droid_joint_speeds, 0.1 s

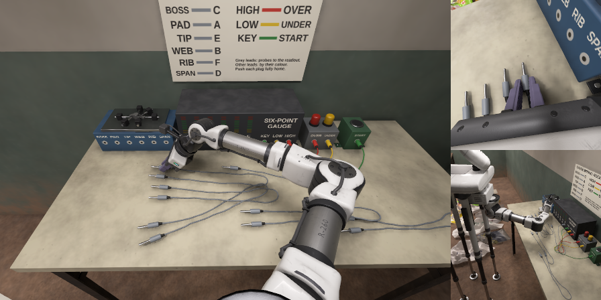R joints 21 82 -94 101 -79 51 -31, 646 394 816, -15 64 -75, 97 24 1, 14. Torso joints 572. Base. Head 20 44. Camera 248 28 1368, 68 24 -69, 34 -94 0

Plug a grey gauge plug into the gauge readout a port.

[0.00, 0.00, 0.00, 0.00, 0.00, 0.00, 0.00, 1.00, 0.000, 0.000, 0.000, 0.00, 0.00, 0.00]
